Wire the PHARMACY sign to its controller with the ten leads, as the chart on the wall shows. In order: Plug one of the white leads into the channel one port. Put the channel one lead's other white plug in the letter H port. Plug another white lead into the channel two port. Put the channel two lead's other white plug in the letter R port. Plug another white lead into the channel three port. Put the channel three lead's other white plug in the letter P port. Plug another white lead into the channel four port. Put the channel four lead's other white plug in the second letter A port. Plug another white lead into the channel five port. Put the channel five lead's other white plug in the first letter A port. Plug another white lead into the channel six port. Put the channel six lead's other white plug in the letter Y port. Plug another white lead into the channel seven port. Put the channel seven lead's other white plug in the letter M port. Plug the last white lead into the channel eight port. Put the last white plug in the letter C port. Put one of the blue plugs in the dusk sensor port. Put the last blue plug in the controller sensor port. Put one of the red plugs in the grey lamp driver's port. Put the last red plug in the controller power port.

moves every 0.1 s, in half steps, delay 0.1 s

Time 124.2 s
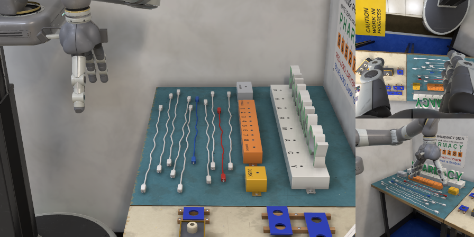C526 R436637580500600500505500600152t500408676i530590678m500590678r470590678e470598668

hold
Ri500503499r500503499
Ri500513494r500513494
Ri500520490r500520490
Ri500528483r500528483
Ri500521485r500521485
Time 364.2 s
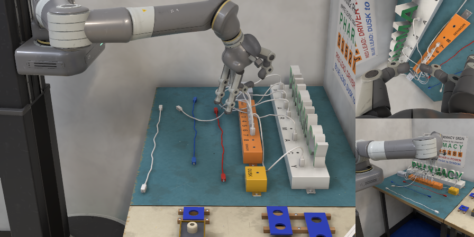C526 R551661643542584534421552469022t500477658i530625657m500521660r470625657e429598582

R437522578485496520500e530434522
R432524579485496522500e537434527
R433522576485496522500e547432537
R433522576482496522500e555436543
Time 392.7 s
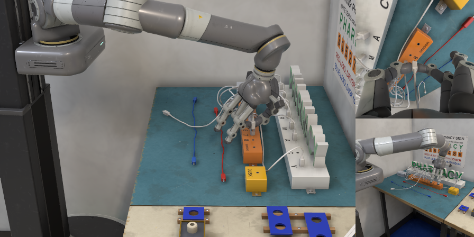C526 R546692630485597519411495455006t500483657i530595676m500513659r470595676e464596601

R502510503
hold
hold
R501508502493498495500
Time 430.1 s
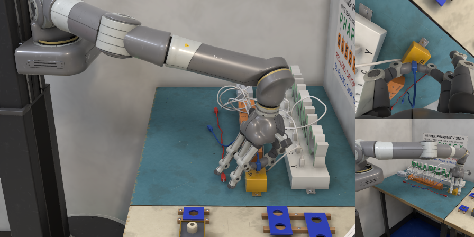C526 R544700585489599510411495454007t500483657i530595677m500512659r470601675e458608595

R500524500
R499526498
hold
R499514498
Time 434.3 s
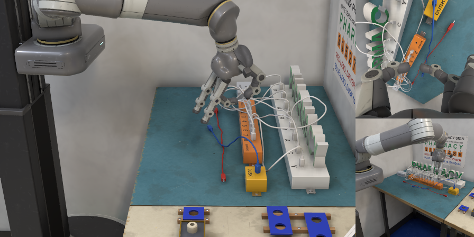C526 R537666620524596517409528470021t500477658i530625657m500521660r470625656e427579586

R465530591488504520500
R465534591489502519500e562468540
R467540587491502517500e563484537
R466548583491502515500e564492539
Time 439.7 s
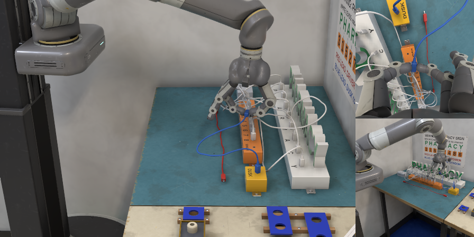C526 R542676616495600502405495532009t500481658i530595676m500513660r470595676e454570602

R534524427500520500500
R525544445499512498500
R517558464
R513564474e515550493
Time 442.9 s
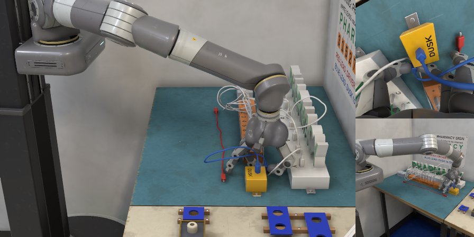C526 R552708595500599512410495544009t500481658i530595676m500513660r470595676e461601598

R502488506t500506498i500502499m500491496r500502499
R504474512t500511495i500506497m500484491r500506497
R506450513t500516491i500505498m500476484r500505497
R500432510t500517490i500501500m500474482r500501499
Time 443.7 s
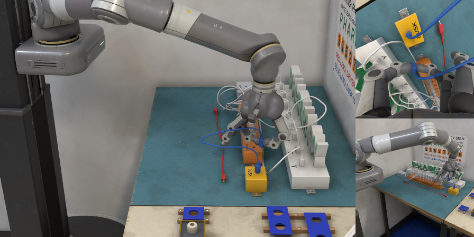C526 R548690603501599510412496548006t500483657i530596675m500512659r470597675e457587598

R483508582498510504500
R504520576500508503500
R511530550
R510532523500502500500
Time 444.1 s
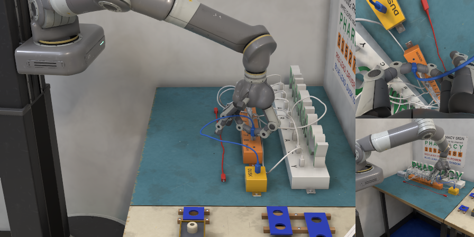C526 R546692619500600508416495554006t500483658i530595676m500512659r470595676e458580601

R508520507
hold
hold
hold
hold
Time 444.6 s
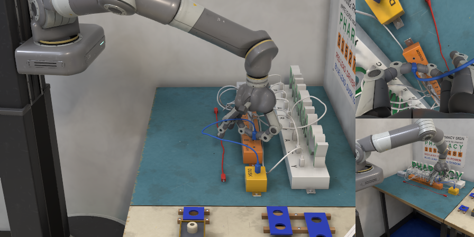C526 R547696621500600509416495555006t500483658i530595676m500512659r470595676e460582602

R497508500495500507500
R497514500490500510500
R500514500491500507500
R499512498494500505500
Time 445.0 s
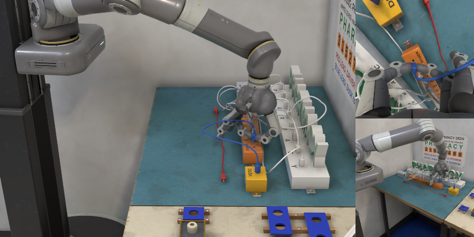C526 R547698621496600505417494555006t500483658i530595676m500512659r470595676e463582604

R499512498
R500514500
hold
hold
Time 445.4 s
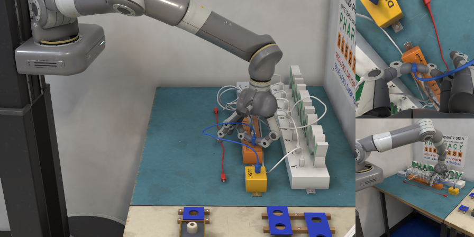C526 R547700620494600502417493555006t500483657i530595676m500512659r470595676e465584606

hold
R500510500
R500518500
R498524501
R498526501
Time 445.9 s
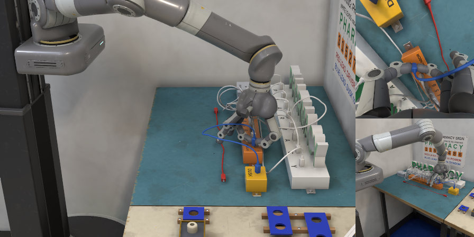C526 R547701620494600502417494555006t500483657i530595676m500513659r470595676e466584606

hold
R497514500
R497504500
R497496500
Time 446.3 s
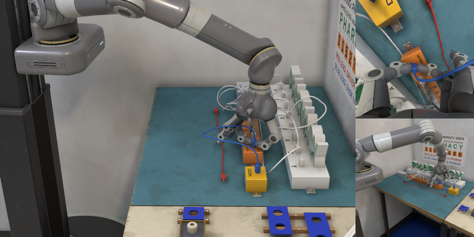C526 R547703620494600502417494555007t500483657i530595676m500513659r470595676e466585606

R497496500
hold
hold
Rt500515491i500503499m500477485r500502499
Rt500507496i500514493m500489493r500514492
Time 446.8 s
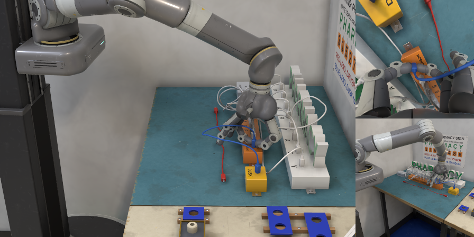C526 R547702620494600502417494555006t500483657i530595676m500512659r470595676e466585606

Rt500498500i500517491m500503499r500522487
Rt500494501i500520487m500509501r500521486
R499498498t500494501i500516489m500509501r500516489
Rt500495501i500513490m500507501r500510492
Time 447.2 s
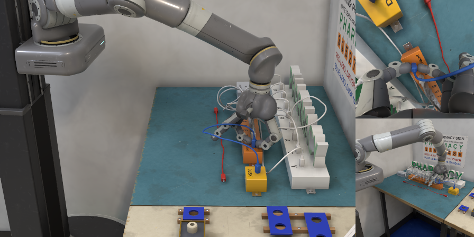C526 R547702620494600502417493555015t500479658i530615665m500517660r470617663e466584606

Rt500498500m500502500
hold
hold
hold
R506474508e496490501
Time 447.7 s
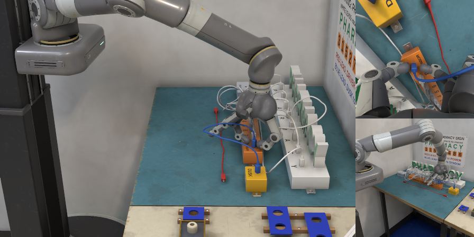C526 R547702620494600502417493555022t500476658i530624658m500521660r470625657e466584606

R511446514499500498500e494472505
R512424516494500489500e483442508
R515416516485500478500e471420512
R517412512477500467500
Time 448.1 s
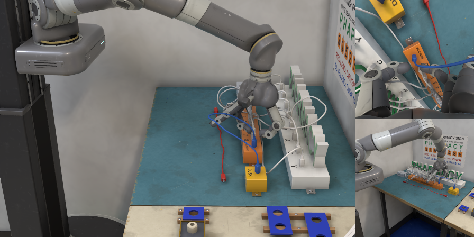C526 R549692623497600500417498555022t500476658i530624658m500521660r470625657e464577607

R517410509473500460500
R517408509472498458500
R517410512472498458500e459400555
R512416521473496460500e463412560
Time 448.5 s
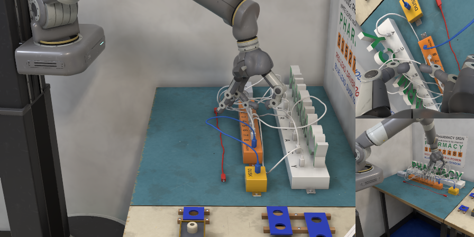C526 R553671624526595481421532552022t500476658i530624658m500521660r470625657e455554614

R500426536477492467500e469426560
R480460559489486489500
R462498578501482512500
R456518583507480522500
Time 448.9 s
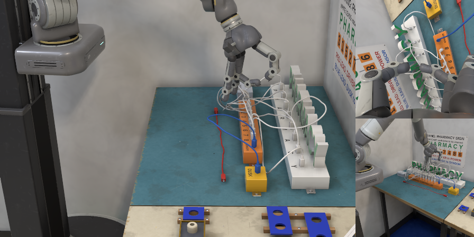C526 R554657630547583469428556542022t500476658i530624658m500521660r470625657e448538626

R453522583508480527500e506506498
R451522587508480527500e512514493
R451522587508480527500e518516494
R453522586508480527500e523518494
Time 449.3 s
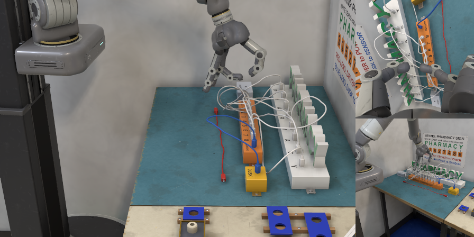C526 R543661651535592480414540531022t500476658i530624658m500521660r470625657e449538627

R453522586509480528500e528524496
R454524587509480528500e534528498
R454526587510480525500e540532502
R459532583509482524500e545536505
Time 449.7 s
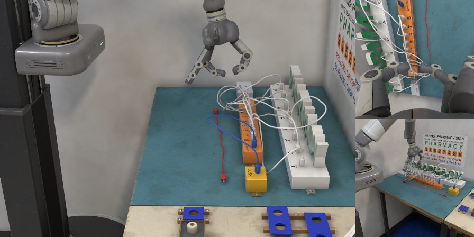C526 R532666671519598490404521519022t500476658i530624658m500521660r470625657e454542627

R468538579507486522500e551542510
R475546575508488519500e558546515
R482554568505488516500e558548518
R487558561504490512500e556550522
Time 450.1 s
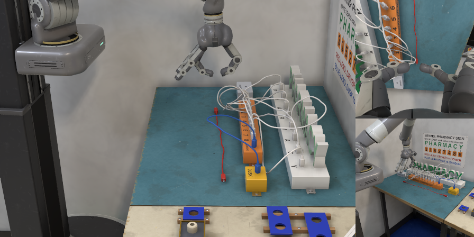C526 R524674689504600497400504508022t500476658i530624658m500521660r470625657e465550630

R490558559505492509500e551550523
R492550547503494508500e541544523
R494536535501496504500e529534518
R496518518501498502500e515518509
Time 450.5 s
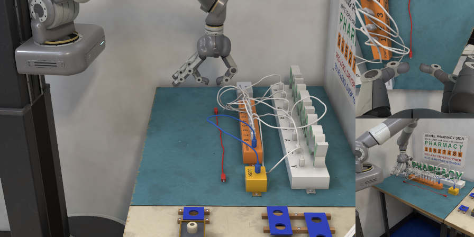C526 R521687701496600499400496501022t500476658i530624658m500521660r470625657e477561636

R499506506
hold
hold
R502522499
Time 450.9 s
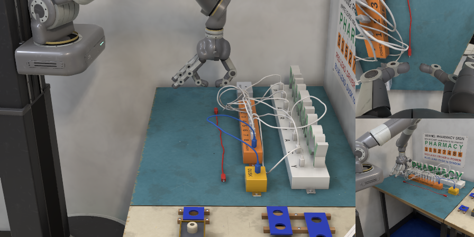C526 R521689704495600500400495500022t500476658i530624658m500521660r470625657e479564637

R502546499
R503560500
R503562500
R500556500e518540501
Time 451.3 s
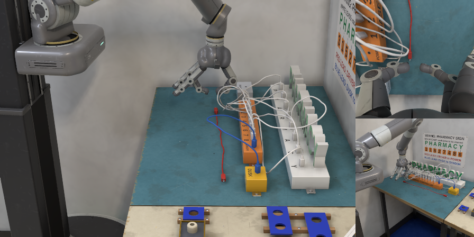C526 R522698703495600500400495500022t500476658i530624658m500521660r470625657e482569638

R502544499
R500526497
hold
hold
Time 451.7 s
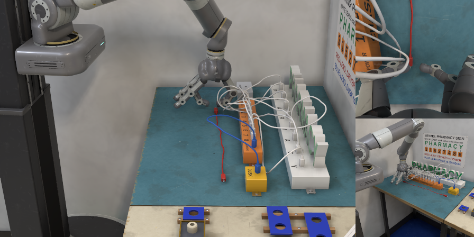C526 R522708703495600500400495500022t500476658i530624658m500521660r470625657e486576638

R500498500
R503500500t500501500
R510508500499500496500t500504499i500500499m500496498r500499501
R514514499501502492500t500502500i500501499m500498500r500500499
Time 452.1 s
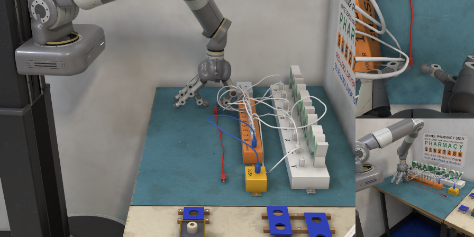C526 R522708703495600500400495500022t500476658i530624658m500521660r470625657e486576638

R510514500t500504499i500500499m500495498r500499501
R504512499500500497500t500506497i500498501m500490496r500496504
R501516502t500501500i500503497m500498500r500502498
R498520501t500498501i500503497m500503502r500503497
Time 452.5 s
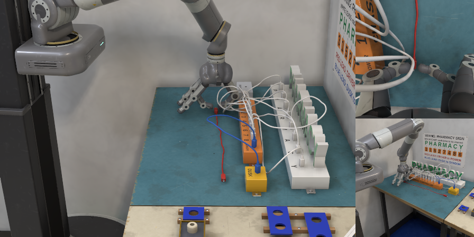C526 R524711703499600500400499501012t500481657i530619662m500516658r470622660e486577639

R500514500i500504497m500506503
hold
Ri500505496
Rt500498501i500505495
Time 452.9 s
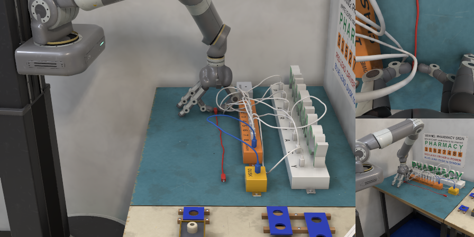C526 R524713703499600500400499501015t500480657i530619662m500518660r470624657e487578640

Ri500504496
Rt500504501m500496500
Rm500495500
Rt500505500
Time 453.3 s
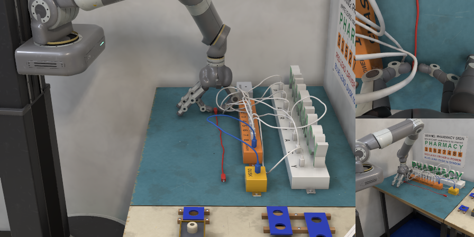C526 R524713703499600500400499501016t500479658i530624657m500518660r470625657e487578640

Rt500501500m500499500
Rt500501499i500499501m500497499r500499501
Rt500503498i500494505m500494497r500493506
R499498498i500493506
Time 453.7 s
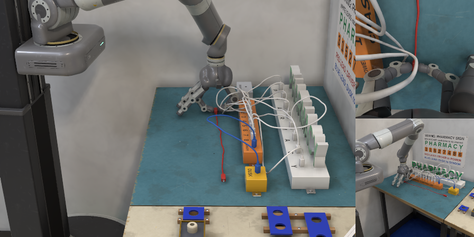C526 R524713703499600500400499501011t500482658i530624657m500516660r470625657e487578640

R497484500t500504498i500492506m500494497r500492506
R494470505i500492506r500492506
R471468521i500492506r500492506e492472506
R446470535i500492505r500492505e494468515
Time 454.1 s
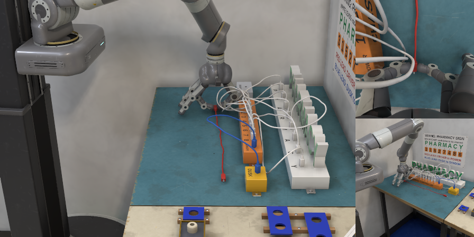C526 R524710704499600500400499501009t500482657i530615664m500514660r470615664e486576640

R432472546i500492505r500492505e494464525
R426474548i500492505r500492505e494462535
R424476549i500492505r500492505e494464538
R424476549i500492504r500492504e495466539
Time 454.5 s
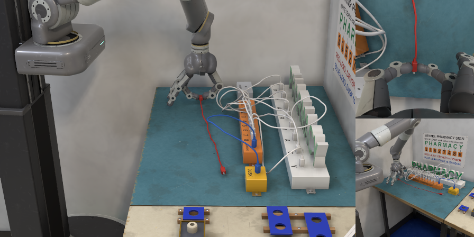C526 R510704713500600500400500501009t500482657i530606671m500514660r470606671e484567645

R423476551i500493503e495468542
R424476549i500495502r500496502e495470545
R424476549i500496502r500496502e494472548
R424476549e494472548
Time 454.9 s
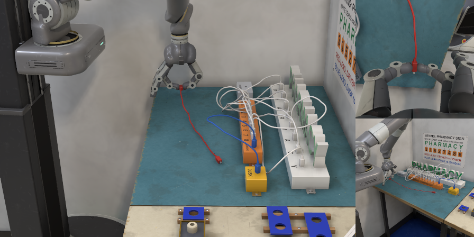C526 R493698724500600500400500501009t500482657i530597675m500514660r470598675e483560655

R423476551e492474552
R426474548e490476551
R439468543e485474540
R459460532500502503500e482472522
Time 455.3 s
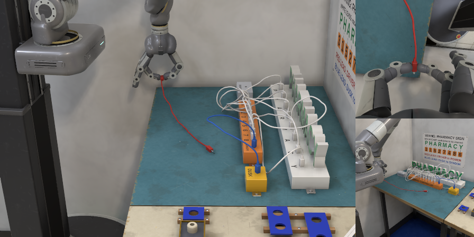C526 R476693735500600500400500501009t500482657i530594676m500514660r470595677e481553666

R506452508500504503500e480476485
R552450485501506502500e482482451
R580458470501510502500e487494439
R591470467500514503500e494506444
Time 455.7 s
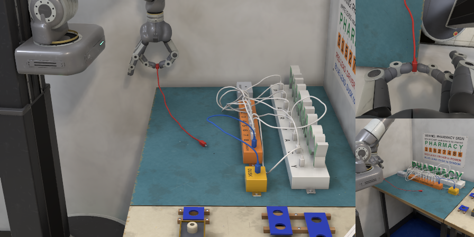C526 R476683738499600500400499504009t500483657i530594677m500514660r470595677e476547664

R596484467500516503500e501516453
R600492465501516502500e506520462
R600496462501516502500e509522470
R598496463500518500500e511524476
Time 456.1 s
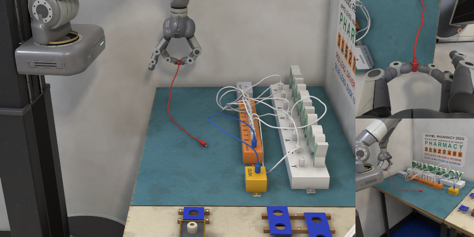C526 R497678730497600501401497515009t500483657i530594677m500514660r470595677e476550654

R598496466500518500500e512526480
R598496466500516500500e514528486
R598496463500516500500e515528490
R598496463500518500500e516530495
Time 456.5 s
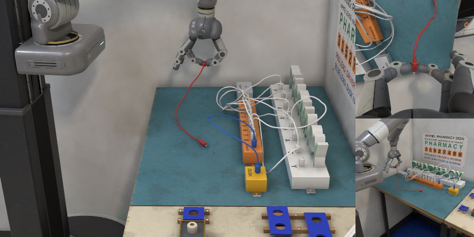C526 R519677722496600502404496528009t500483657i530594677m500514660r470595677e479556649

R597496464500518500500e519532498
R595500466500516500500e521534501
R583516470500514500500e525540506
R570534475499510498500e526548507
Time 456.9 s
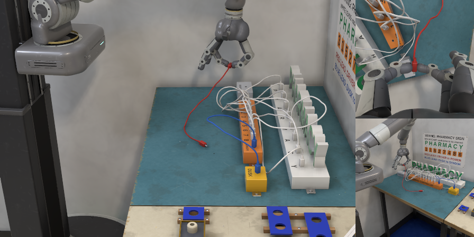C526 R540677714495600502409494540009t500483657i530594677m500514660r470595677e484564648

R550552483
R534562488
R528564491
R528564491
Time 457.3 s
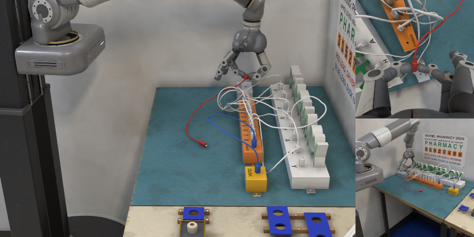C526 R553687710494600502411494544009t500483657i530594677m500514660r470595677e489575650

R524558491
R518546494
R510524497
hold
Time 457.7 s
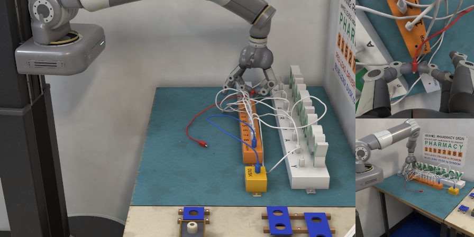C526 R558700708495600502411494544009t500483657i530594677m500514660r470595677e493585652

R500500500
hold
hold
hold
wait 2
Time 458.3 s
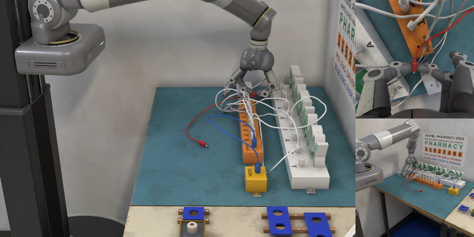C526 R558700708496600502411495544009t500483657i530594677m500514660r470595677e493585652

R502512499
R502524499
R501524502504500499500
R502518503509500495500
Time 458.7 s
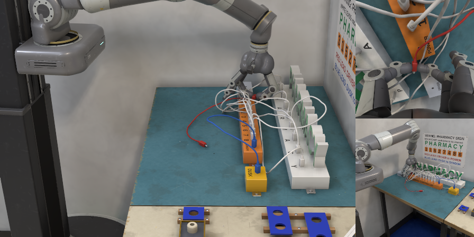C526 R559704708495600503411495544009t500483657i530594677m500514660r470595677e494587652

R499518498517500492500
R498520494524500489500e482518432
R497516492527500486500e475520420
R497508492529500485500
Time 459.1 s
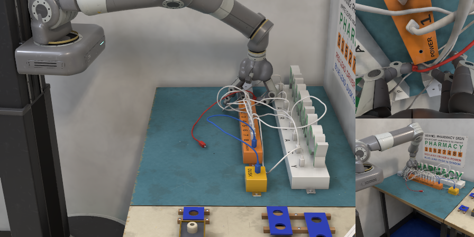C526 R559708708502599516410495544009t500483657i530594677m500514660r470595677e492590644

R496502495527500486500
R496500495523500490500
R499500496515500493500
hold
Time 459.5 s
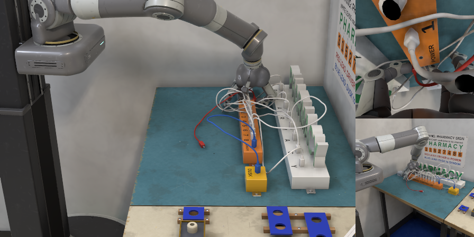C526 R559708708511594533410495543009t500483657i530594676m500514660r470595677e487594630

hold
R499500498
R500498500t500505498i500503499m500492496r500503498
R504488505t500510495i500506497m500484491r500506497
